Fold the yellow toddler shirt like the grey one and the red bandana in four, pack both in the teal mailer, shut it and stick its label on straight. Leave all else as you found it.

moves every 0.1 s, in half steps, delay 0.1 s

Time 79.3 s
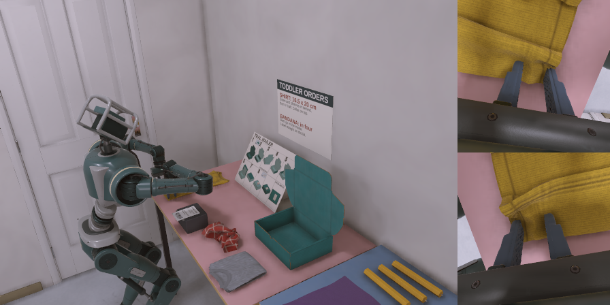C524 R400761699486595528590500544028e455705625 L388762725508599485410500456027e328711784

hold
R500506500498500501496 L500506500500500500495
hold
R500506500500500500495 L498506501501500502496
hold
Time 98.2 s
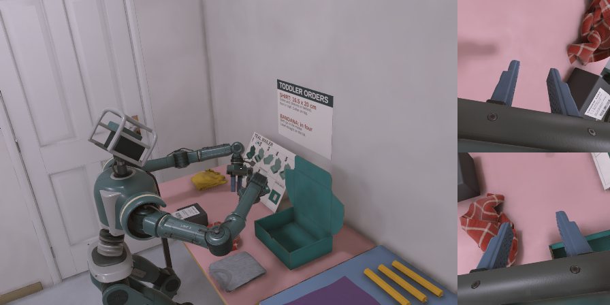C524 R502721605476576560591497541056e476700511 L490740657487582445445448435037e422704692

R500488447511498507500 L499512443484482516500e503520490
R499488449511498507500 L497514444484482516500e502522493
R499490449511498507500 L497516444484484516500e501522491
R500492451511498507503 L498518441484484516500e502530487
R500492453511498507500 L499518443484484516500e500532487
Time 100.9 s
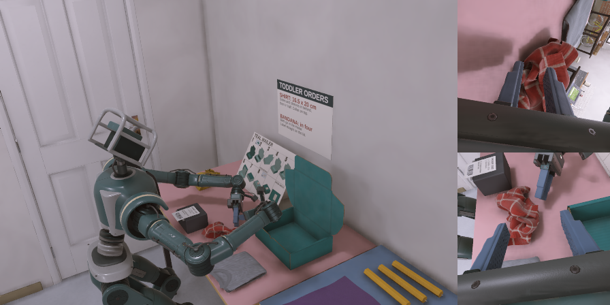C524 R503716574463553576590500544066e461701492 L488753609489553416493415447027e422726679

L497502480500500500497
L497502480
L498502482
L498500484
L498500488
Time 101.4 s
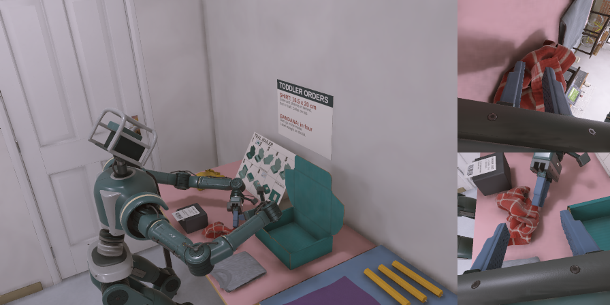C524 R503716574463553576590500544066e461701492 L487754604489553416493415447024e423727677

L500500494
hold
L500500500
hold
L500500500500500500476
hold
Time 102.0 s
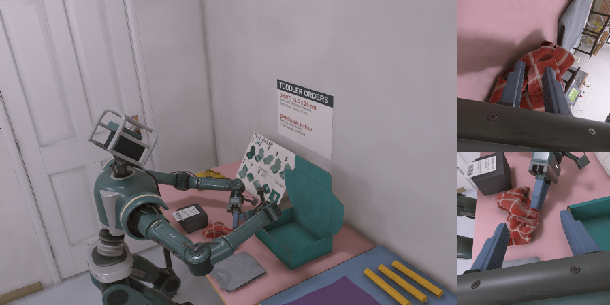C524 R503716574463553576590500544066e461701492 L487754603489553416493415447024e423727677

hold
hold
hold
hold
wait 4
L499482503502502495500
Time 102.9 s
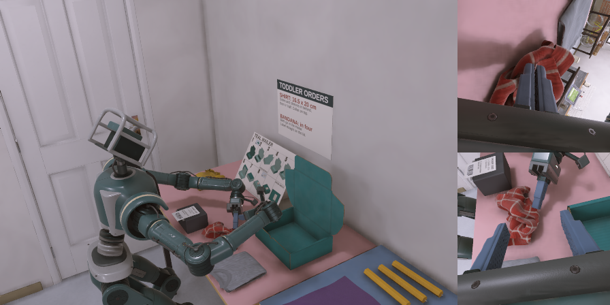C524 R503716574463553576590500544066e461701492 L487754603489553416493415447002e423727677

L499464504504504488500e502478518
R500500500 L499454504504506486500
L498452505504506486500
L498450507505506485500
L499446509505506483500
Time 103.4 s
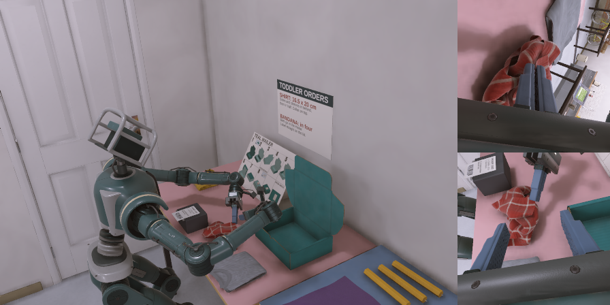C524 R503716574463553576590500544066e461701492 L487743604492557418481419445002e424721681

L500446511505508483500
L498444511505508483500
L496442514506508481500
L496442518506508481500
L495440523506508481500e499460522
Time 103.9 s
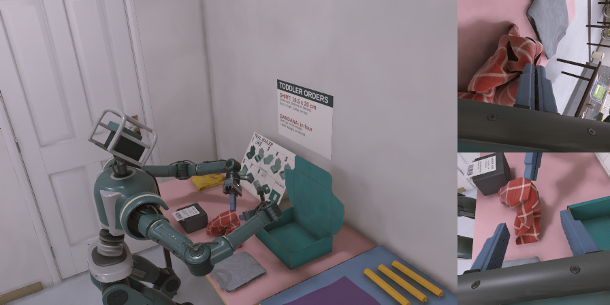C524 R503716574463553576590500544066e461701492 L487729607496562421466425443002e424714684

L495438523506508481500
L496438525508508480500
L494438525507510478500
L493438528505510479500
L494436530505508479500
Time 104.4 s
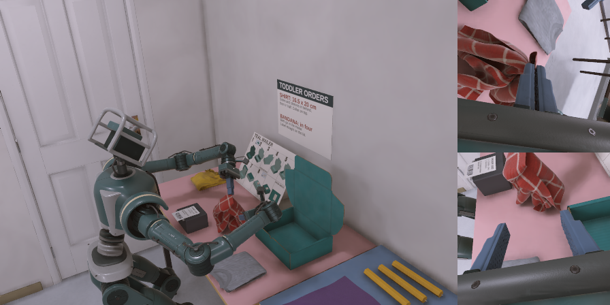C524 R503716574463553576590500544066e461701492 L485713613502567426448437442002e424704689

L494436530508508480500
L492438531508508480500
L492438531506508481500
L490438531504508482500
L490440533507508483500e486462515
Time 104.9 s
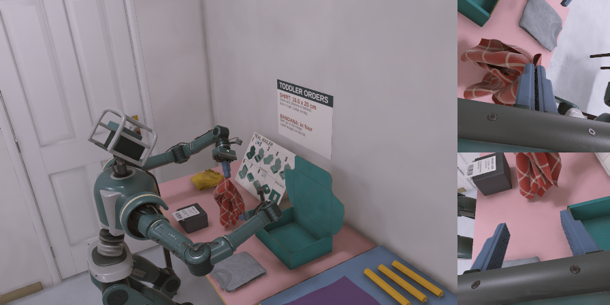C524 R503716574463553576590500544066e461701492 L483695622510570429433452443002e422695693

L489440536507508483500e484462516
L489440536506508481500e488464513
L490442538506508481500e484468514
L489442536507508483500
L489442536507508483500
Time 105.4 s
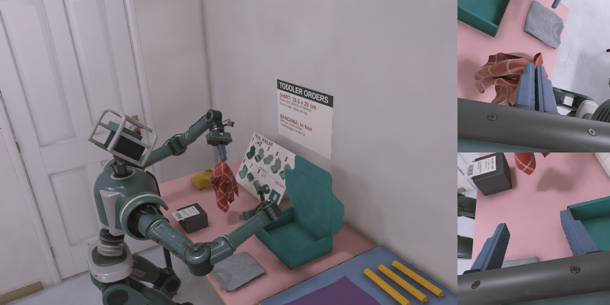C524 R503716574463553576590499544066e461701492 L480677633518572433421470447002e417683698

L489444534504508482500
L488446532505506483500
L487446530505506485500
L487446530504504488500
L489448529503504490500
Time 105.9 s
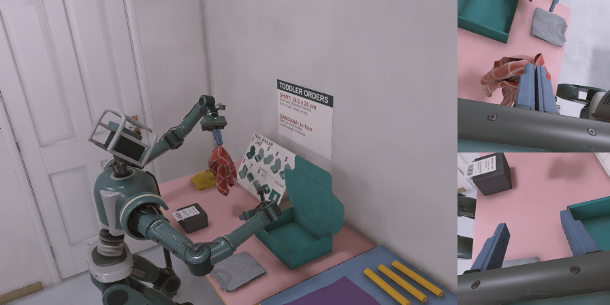C524 R503716574463553576590500544066e461701492 L477662642524572435414485451002e414675699

L489450529503504490500
L490452525503504490500
L490454525503504490500
L490456525503504490500
L490458525503502490500
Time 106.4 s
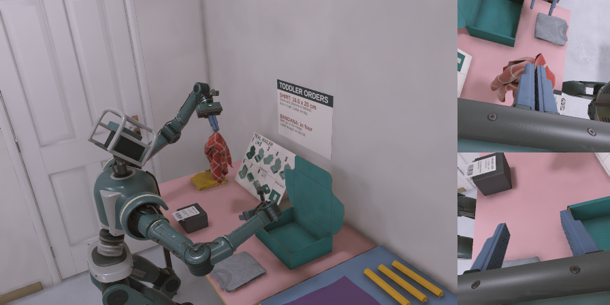C524 R503716574463553576590500544066e461701492 L474648649528571436411494454002e412667697

L491460522504502492500
L491466518502502493500
L497480510501502496500
L499494504
hold
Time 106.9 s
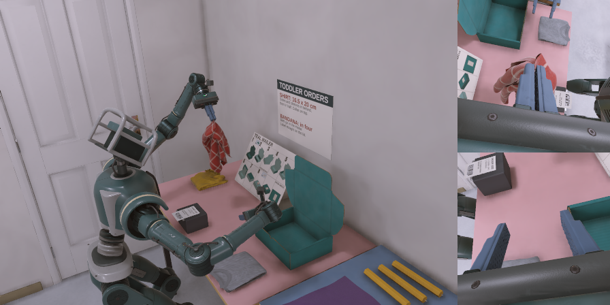C524 R503716574463553576590499544066e461701492 L472640654531571436410500456002e410662696

hold
hold
hold
hold
hold
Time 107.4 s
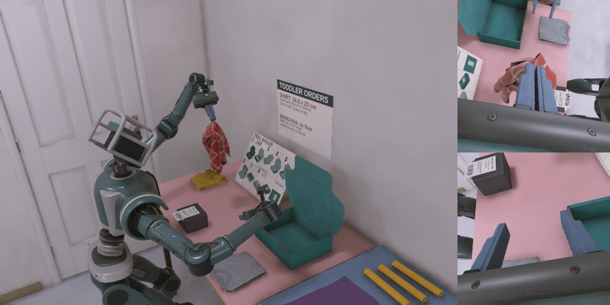C524 R503716574463553576590500544066e461701492 L472640654531571436410500456002e410662696

R494488519508500506500
R486476539516500509500
R479470550521500512500
R479466554524500513500
R476464559526500512500e507506508
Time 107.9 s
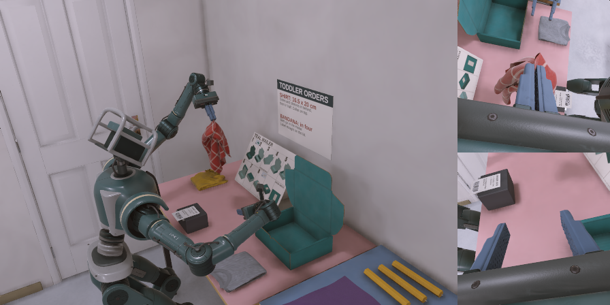C524 R500711583460541582590500544066e463702494 L472640654531571436410500456002e410662696

R475462562526502512500e507504508
R475460562528502513500e511510513
R477462561528500513500e512514515
R478464559526500512500
R478464557526500512500
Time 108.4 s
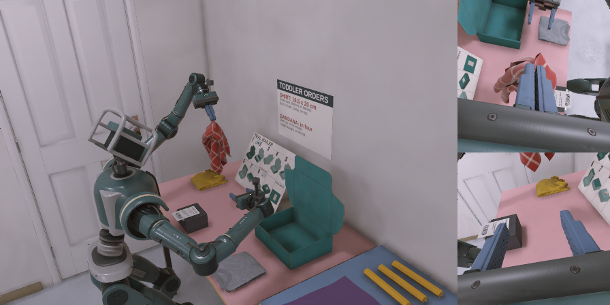C524 R494702598457517589590501544066e465704497 L472640654531571436410500456002e410662696

R480468552523500511500
R483474542518500509500
R490484525510500505500
hold
hold
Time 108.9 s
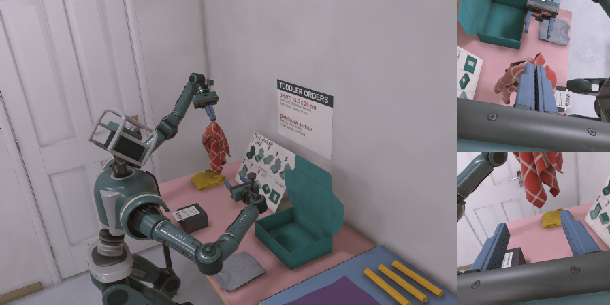C524 R489694610456497590590501544066e468709502 L472640654531571436410500456002e410662696

hold
hold
R501502502503500501500 L501498502498494505500
R499504504505500502500 L499496503495486510500
R498506507508500504500 L498496501496482514500
R499506509508500504500 L496496501495482515500
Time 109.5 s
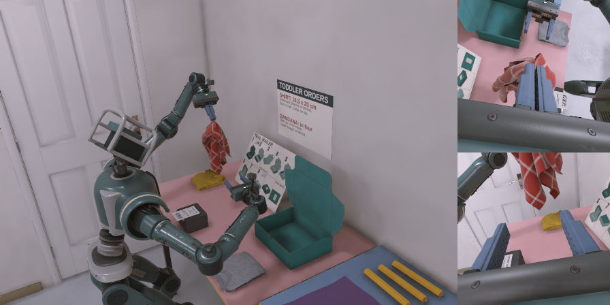C524 R489694611456495590590501544066e468710502 L472640654531571437413495452002e410661696

R499506509508500504500 L496496501493482515500e491490503
R499506509508500504497 L497496503493480517500
R499506509508500504500 L497496503494478519500
R499506509508500504500 L499496503494476519500
R499508509510500503500 L499496503492476520500
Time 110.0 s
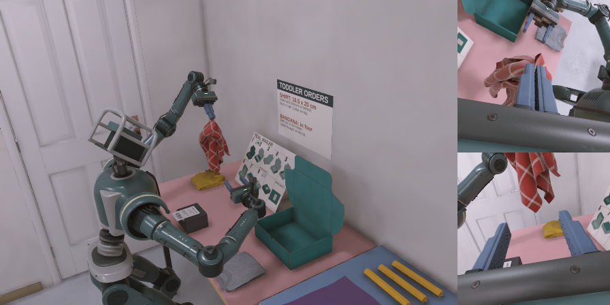C524 R489696613457486589590501544063e469714504 L471639655532573439427478435002e408658696

R500508511510500503500 L496494501492476520500
R500508511508500506500 L496496501492476520500
R498508511508500506497 L497496503492476520500
R498508511510500505500 L497494503490474520500
R500506511510500505500 L497494503491474522500
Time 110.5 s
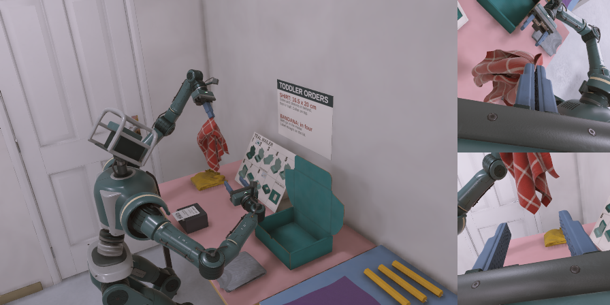C524 R488698616457476587590500544060e469719507 L471637655532574441450460423002e407656695

R499508509510500505500 L497496503493474522500
R497508510510500505500 L496496501492474520500
R498508511510500503500 L496494501490476520500
R500508511508500504500 L497494503491476522500
R500508511508500506500 L497496503493476522500
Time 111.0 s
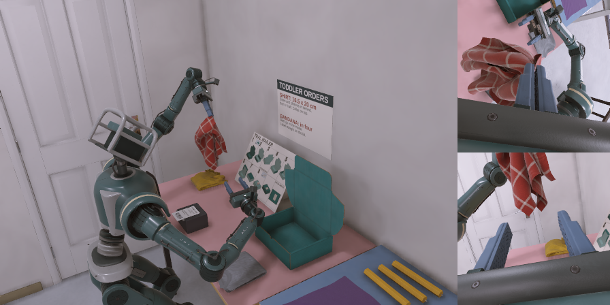C524 R488700619459467585590500544060e469724510 L470636656531576443476448418002e407654693

R500508511510500505497 L496496501492476520500
R498508511510500503500 L497496503491476518500
R497506510508500504500 L499496503494476519500
R499506509508500504500e500510511 L499496503494478519500
R499506509508500504500 L496496501493480517500
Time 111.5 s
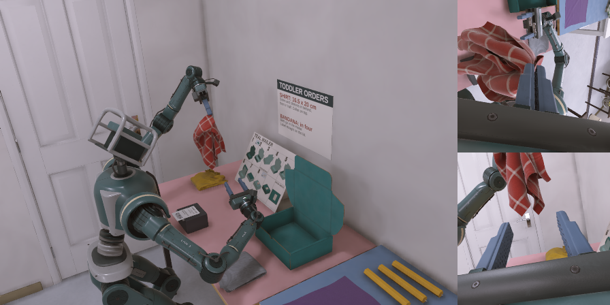C524 R487702622460458581590500544057e469730515 L469635657529578444509440420002e406651691

R499506509508500504500 L497496503493480515500
R498506507508500504500 L497496503493480515500
R498506507508500504500 L498496501495482515500
R498504507505500502500 L498496501496486512500
R499502504503500501500 L500498500498492507500
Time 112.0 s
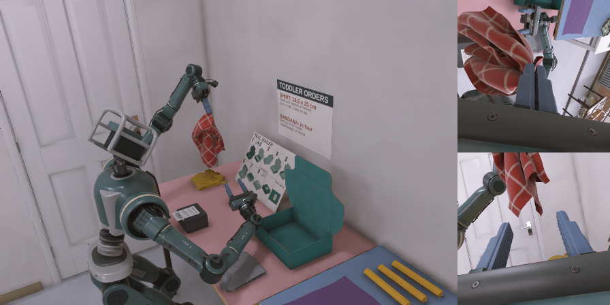C524 R487704624462451578590500544057e468733517 L468634657528579445530438427002e406650690

L500500500
hold
hold
hold
hold
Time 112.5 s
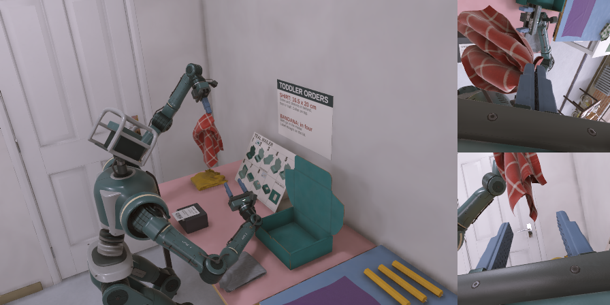C524 R487704625462450578590500544057e468734518 L468634657527579445534439429002e406649689

hold
hold
hold
hold
hold
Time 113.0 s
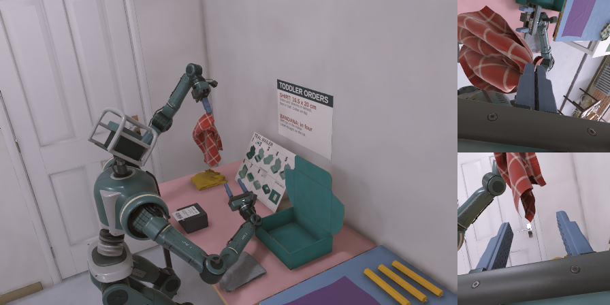C524 R487704625462450578590500544057e468734518 L468634657527579445534439429002e406649689

hold
hold
hold
hold
hold
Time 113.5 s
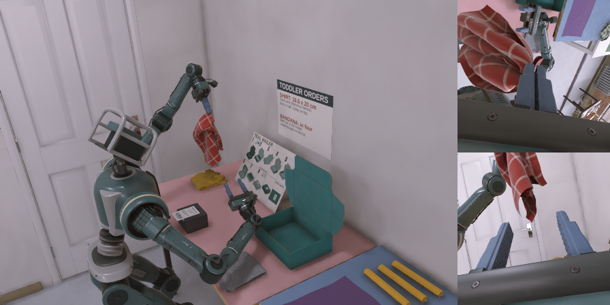C524 R487704625462450578590500544057e468734518 L468634657527579445534439429002e406649689

hold
hold
hold
hold
hold
hold
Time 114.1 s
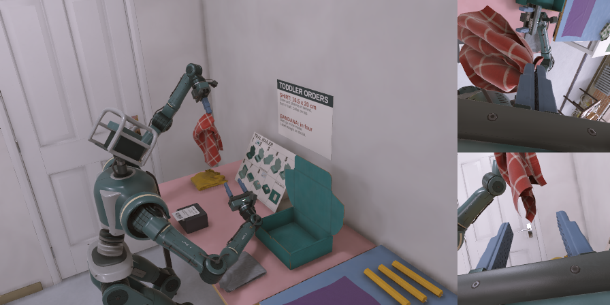C524 R487704625462450578590500544057e468734518 L468634657527579445534439429002e406649689

hold
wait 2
R482498515505500502495
R465498532508500504491
R453498542510500505500
R450496545510500505495
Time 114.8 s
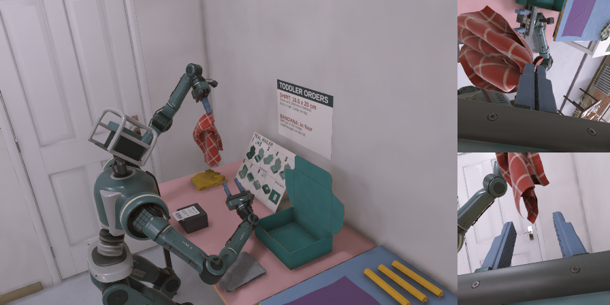C524 R482704629463446576590500544048e467738522 L468634657527579445534439429002e406649689

R447498548511500507500
R447498548511500507497e489534542
R453498542510500505500
R458500536508500504500
R475504524506498504500
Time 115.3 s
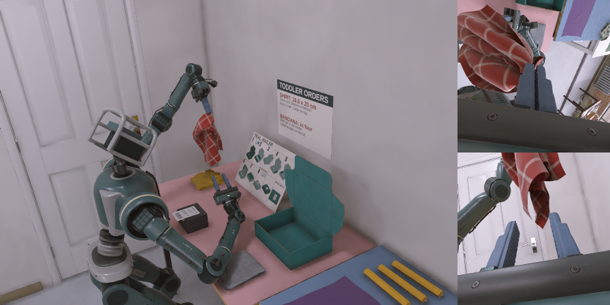C524 R469702641466437570590499543040e464746532 L468633657528579445534439429002e406649689

R506502498500500500500
R504500499
hold
hold
hold
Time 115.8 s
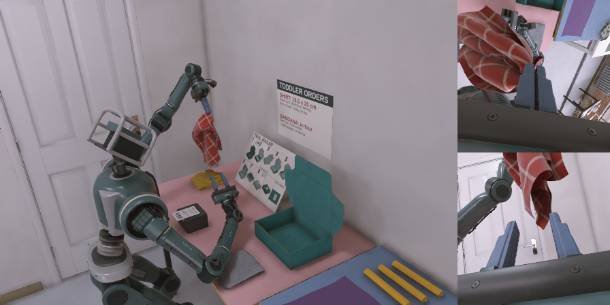C524 R468702641466438570590499543040e464746532 L467634657528579445534439429002e406649689

R504502499
Re508490497
Re513482493
R506502498e514480493
Re508490497
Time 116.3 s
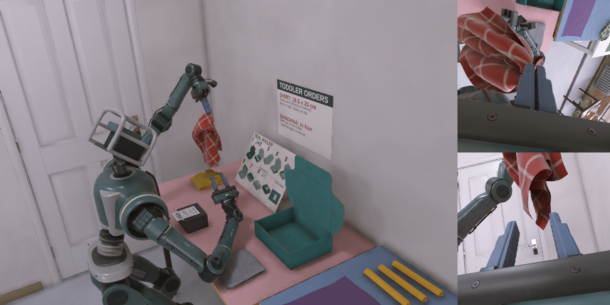C524 R469702641466437570590499543040e466743531 L468634657527579445534439429002e406649689

hold
hold
hold
R500500500
L500500500
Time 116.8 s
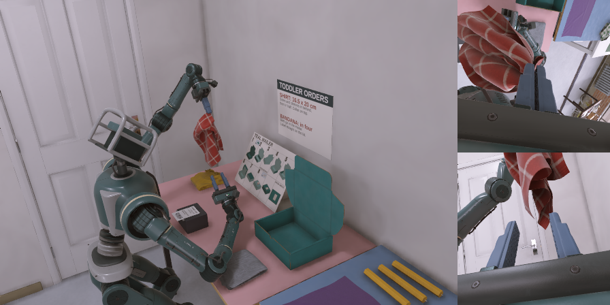C524 R469702641466437570590499543040e466743531 L468634657527579445534439429002e406649689

hold
hold
hold
hold
hold
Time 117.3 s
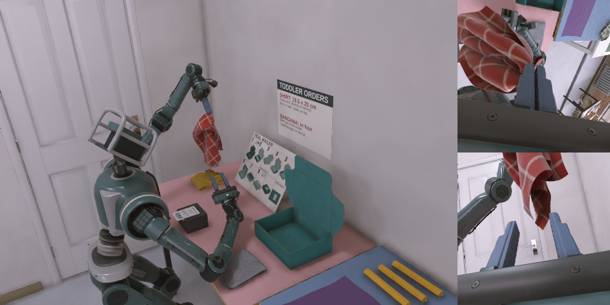C524 R469702641466437570590499543040e466743531 L468634657527579445534439429002e406649689

hold
hold
Re508490497
Re521470493
Re528458490
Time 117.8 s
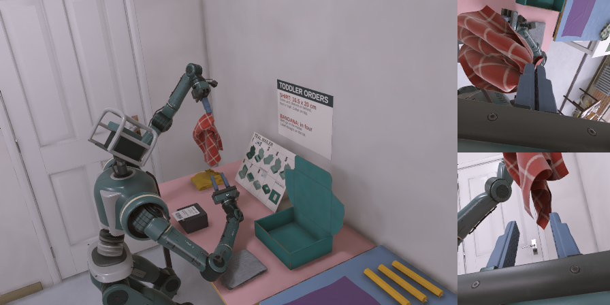C524 R469702641466437570590499543040e468740530 L468634657527579445534439429002e406649689

Re529454492
Re528452494
Re525452500
Re523452500
R500500500e524450502
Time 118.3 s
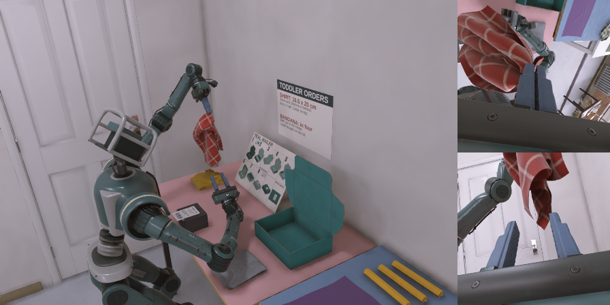C524 R469702641466437570590499543040e476727528 L468634657527579445534439429002e406649689

Re523448505
Re520450508
Re518450509
hold
hold
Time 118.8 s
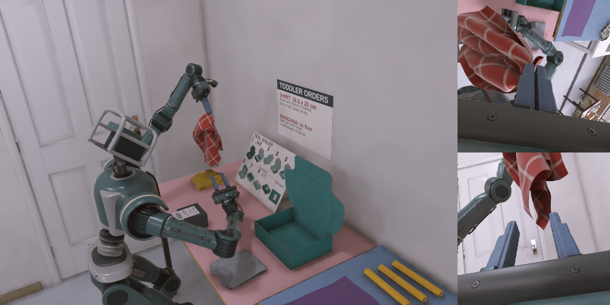C524 R469702641466437570590499543040e480716530 L468634657527579445534439429002e406649689

hold
hold
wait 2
R494498508503500501500
R488496515505500502496
R486496520505500502500
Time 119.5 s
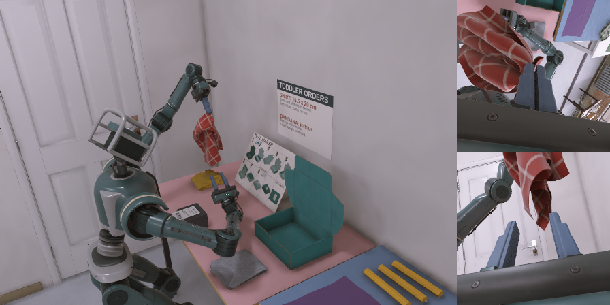C524 R468702642466436569590499543037e481717532 L468634657527579445534439429002e406649689

R486494520508500504497
R486492520508498504500e502510529
R486490522508498504500e502508529
R486486522508500504500e501508527
R488484519506500504500
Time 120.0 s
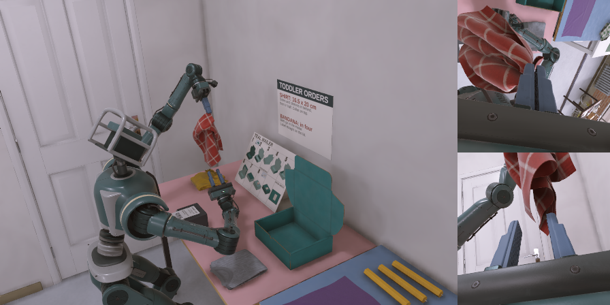C524 R464699648468430564590499544034e481720540 L468634657527579445534439429002e406649689

R490484519506500504500
R490482519506500504496
R493482515505500502500
R493484511504500501500
R496490506503500501500
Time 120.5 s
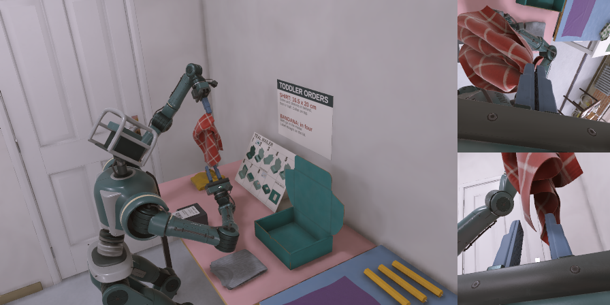C524 R461695652470426560590499544030e481721545 L468634657527579445534439429002e406649689

hold
hold
hold
R500500500500500500471
hold
hold
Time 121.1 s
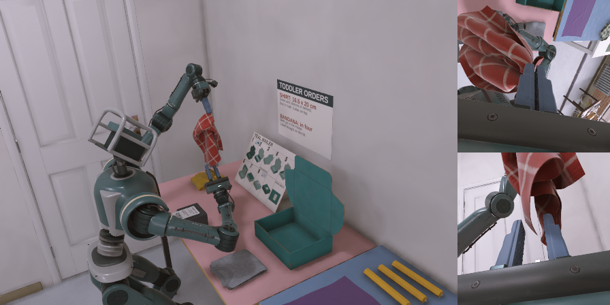C524 R461694653470426560590500544016e481722546 L468634657527579445534439429002e406649689

hold
hold
hold
hold
hold
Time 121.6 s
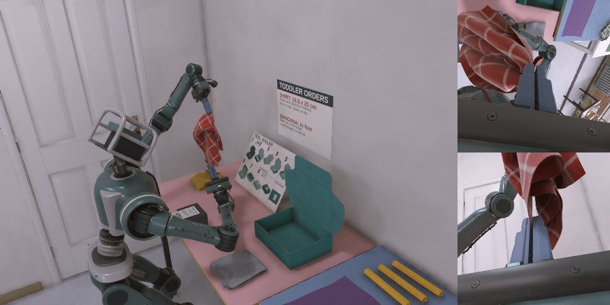C524 R461694653470426560590500544002e481722546 L468634657527579445534439429002e406649689

hold
hold
hold
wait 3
R503492497494500496500 L497500510501504497500
R504484494487500494500 L492502520502508493500
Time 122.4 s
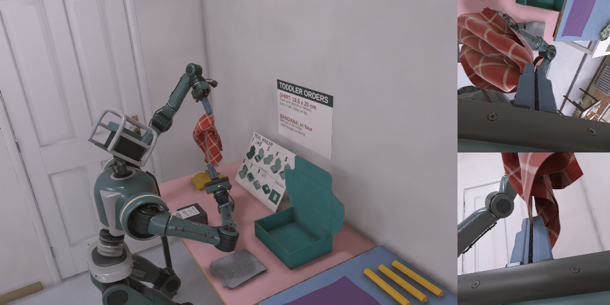C524 R461694653470426560590500544002e481722546 L468634657527579445534439429002e406649689

R502480495485500493500 L489504523501510491500
R502480495485500493500 L487506524501510491500
R504478494482500491500e508454469 L488506526501512491500
R504476494482500491500e507450472 L488508526501512491500
R504472494482500491500 L490510525501512491500e482512528
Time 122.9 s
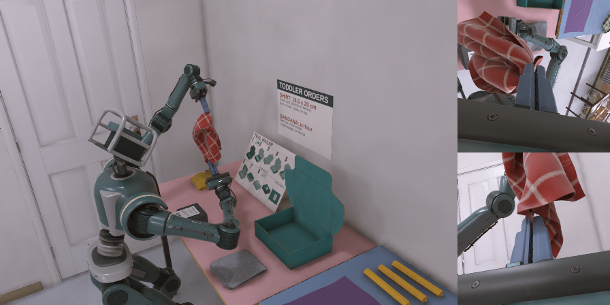C524 R462689651466437570590500544002e483712538 L465635663528578444522437425002e404652694

R504472494480502490500 L488512526500512489500e477510531
R506470494480502490500 L488514526502514489500e480516528
R504468494480500490500 L488516526502514489500e482516528
R505468496479500488500 L488518526502514489500e478516529
R505466496479500488500 L488518526502514487500e479520531
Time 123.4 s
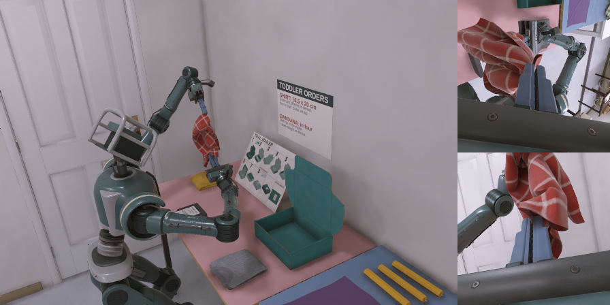C524 R464680649461457581590500544002e483695529 L462639671529575441505437422002e398657704

R506464494480500490500 L488522526501516485500
R506462494480500490500 L488528526503518484500
R507460495478500491500 L488534526502518482500
R508456497477500489500 L488538526502518482500
R507456495479500488500 L487542524502518482500
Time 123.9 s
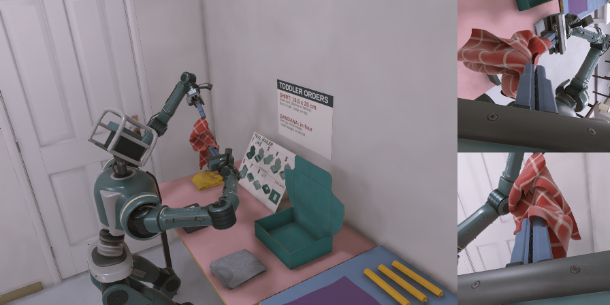C524 R465671648458476587590500544002e480680526 L459645677531572438485439422002e394664711

R507456495479500488500 L489544523504518482500
R506458498478500491500e465418502 L490542520503518480500
R506460498477500489500 L490542520502518480510
R506462498477502489500 L490538519502518482508
R506464498480502490500 L493534515504516482515
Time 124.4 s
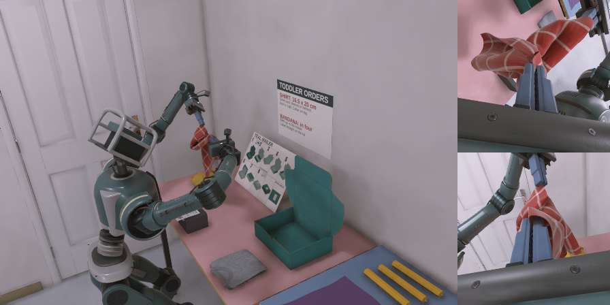C524 R467660647456499590590499544002e472658525 L456657684533568434461446425005e388677719

R504466499480500490500 L494532513503516480500e478526516
R504468499480500490500 L494530513502516480522
R504470499480500490500 L494528513502514482500
R504472499480500490500 L495528510502514482515
R503474501480500490500e481474524 L495528510502514482500
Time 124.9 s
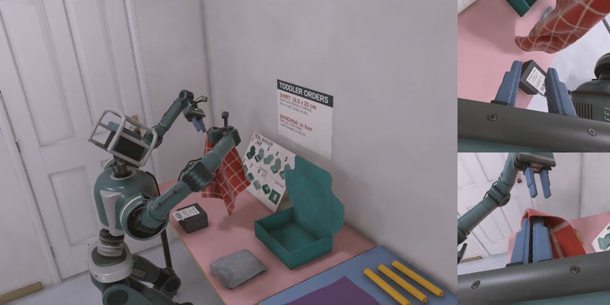C524 R469651647458521588590500543002e462644529 L454666687535563430441457431031e383685723

R503474501481500490500e489482523 L494528513502514482513
R504476501482500491500e490484525 L494530513502514482500
R502476499482500491500e490486527 L494532513502514482504
R501478502482500491500e493488528 L494532513502512482500
R501478502485500493500e494488530 L493532515502512482500
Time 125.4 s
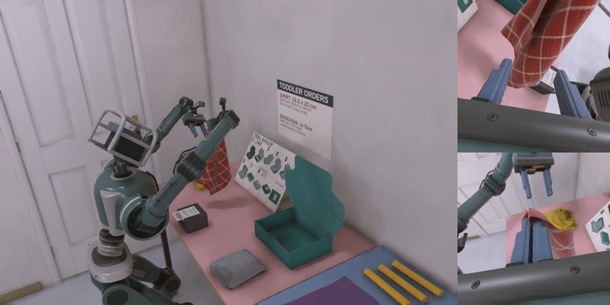C524 R470644647460541582590500544002e458638536 L452674691536558427426470440055e378693725

R503480501487500494500e493490528 L491534516503510484500
R503482501487500494500e493490528 L491536518504510486500
R503484501487500494500 L491536518504510486500
R501484502489500493500 L491538518504510486500
R501484502489500493500 L491538518504508486500
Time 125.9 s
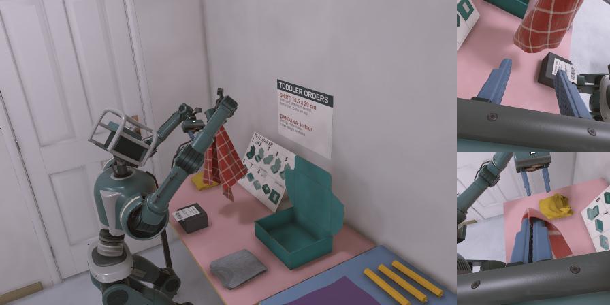C524 R471638647463554576590500544002e456635544 L450683695537554425417483447055e372700727

R501486502490500495500 L491536518502508487500
R503488501490500495500 L491534518502508487500
R502488499490500495500 L491534518502508489500
R500490500490500495500 L491534518502508489500
R500492500492500496500 L491530518501506491500
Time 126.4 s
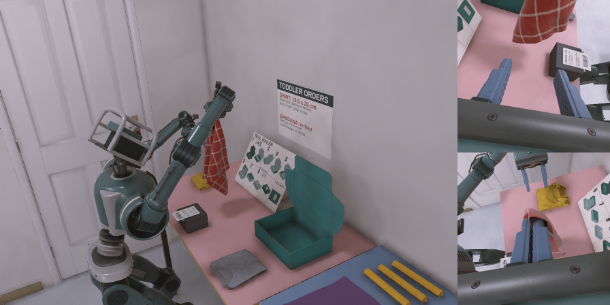C524 R471634647467564569590500544002e452632553 L448694701538551423411496454055e365707727

R500494500495500498500 L495518510501504496500
R500498500 L499506503501500497500
hold
L500500500500500500500
hold
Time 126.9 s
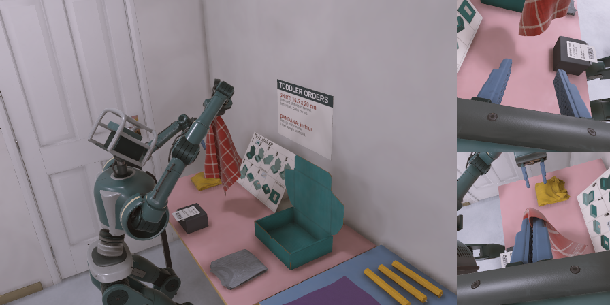C524 R471633647468567567590500544002e452632555 L447698702538550422410500456055e363708727

hold
hold
hold
hold
hold
